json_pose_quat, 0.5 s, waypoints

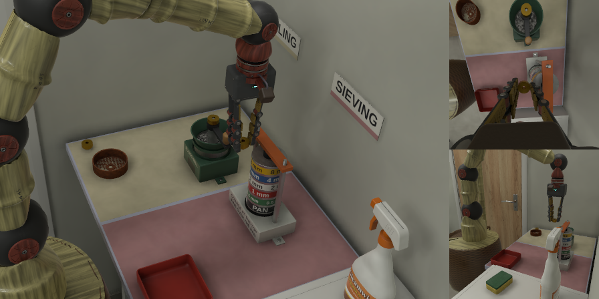R 548 41 249, -1 0 -100, 99 -14 -1, 27. Camera -75 -809 1088, 43 64 -64, 86 -51 7
{"arm": {"position": [0.548, 0.041, 0.249], "rotation": [0.002, -0.757, -0.654, 0.005], "gripper": 0.027}}

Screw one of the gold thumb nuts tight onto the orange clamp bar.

{"arm": {"position": [0.571, 0.054, 0.262], "rotation": [0.003, -0.558, -0.830, 0.001], "gripper": 0.022}}
